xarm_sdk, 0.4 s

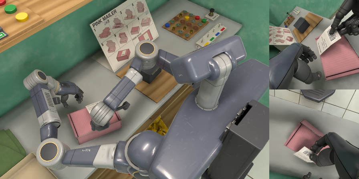R 437 117 147, 84 -34 -42, -39 15 -91, 0, tips 15 41 124, 23 52 125, 7 52 125, -10 43 56, -22 42 50. L 557 159 151, 1 3 -100, 20 98 3, 39, tips 15 -20 124, 21 -74 126, 4 -74 126, -12 -75 122, -27 -76 109. Base. Camera -130 490 1117, 43 -46 -78, -74 -68 -1
right.set_servo_cartesian([436.6, 116.8, 146.8, -115.0, -0.4, -112.1])
right.set_gripper_position(0)
right.move_thumb(15.1, 41.2, 123.8)
right.move_index(23.4, 51.9, 125.4)
right.move_middle(6.6, 51.9, 124.9)
right.move_ring(-10.1, 42.6, 55.9)
right.move_little(-22.0, 42.1, 50.5)
left.set_servo_cartesian([556.8, 159.4, 151.1, 178.1, 0.0, 168.4])
left.set_gripper_position(347)
left.move_thumb(15.1, -19.8, 123.9)
left.move_index(21.0, -73.9, 125.7)
left.move_middle(4.1, -74.1, 125.7)
left.move_ring(-12.0, -74.8, 121.7)
left.move_little(-27.4, -76.3, 109.4)
base.move(0.0, 0.0, 0.0)

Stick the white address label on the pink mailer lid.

right.set_servo_cartesian([438.3, 113.3, 105.5, -115.1, -0.3, -112.1])
right.move_thumb(15.1, 53.2, 118.8)
right.move_index(21.6, 44.7, 122.5)
right.move_middle(5.5, 46.4, 121.9)
right.move_ring(-10.2, 42.8, 55.8)
right.move_little(-21.5, 41.7, 50.6)
left.set_servo_cartesian([518.3, 89.6, 116.9, 178.2, 0.0, 168.4])
left.set_gripper_position(345)
left.move_thumb(15.3, -19.7, 123.9)
left.move_index(20.9, -73.3, 125.7)
left.move_middle(4.1, -74.3, 125.8)
left.move_ring(-12.1, -74.7, 121.7)
